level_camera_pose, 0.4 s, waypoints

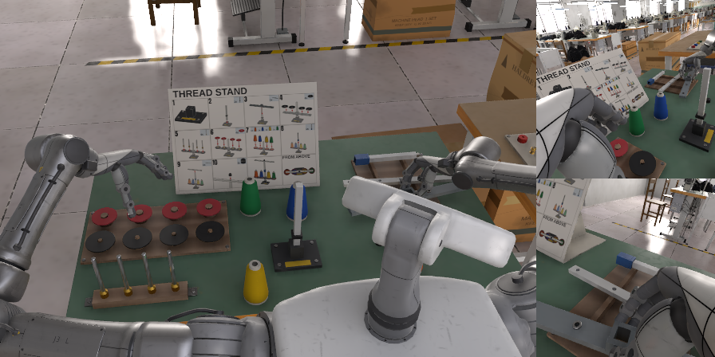R 377 971 1109, -40 91 -12, -28 0 96, 24, tips 15 30 134, 26 70 135, 7 70 135, -11 44 67. L -268 785 900, 47 88 -12, -47 13 -87, 104, tips 9 10 133, 25 -112 135, 6 -113 135, -11 -113 131. Base. Camera 1028, -1 64 77, 100 1 0
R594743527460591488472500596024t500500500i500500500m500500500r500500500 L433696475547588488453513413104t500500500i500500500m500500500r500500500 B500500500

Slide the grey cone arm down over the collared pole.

R584727522460591489473500596010t502527491i498486496m499488494r500501495
